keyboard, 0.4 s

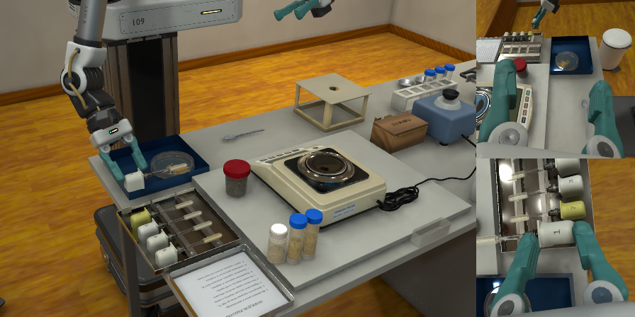R -190 544 820, 49 75 -44, -78 14 -61, 33. L 126 322 1134, -76 38 -53, -43 30 85, 72. Camera 657, 2 53 85, 100 -3 0

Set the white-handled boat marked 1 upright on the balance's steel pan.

R> d73 r41 w11 x6
